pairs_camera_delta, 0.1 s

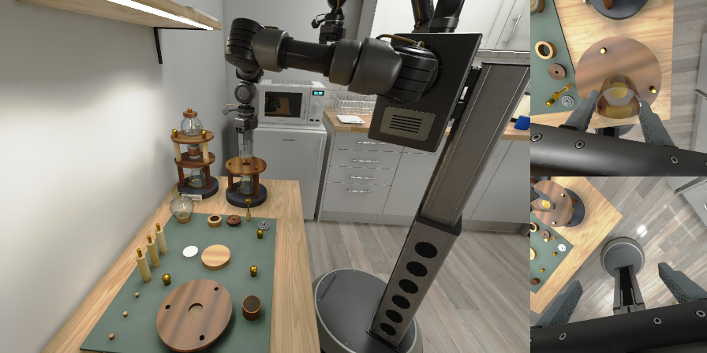R 240 -431 898, -3 88 47, 61 -35 71, 110. L -79 -130 976, -4 88 47, 43 -41 80, 58. Base. Camera 1361, 3 -88 -47

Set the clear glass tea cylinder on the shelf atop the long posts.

R: position x=+0 y=+0 z=+0 | L: position x=+0 y=+9 z=+4 grip=-6 | base forward=+0 left=+0 turn_left=+0.0
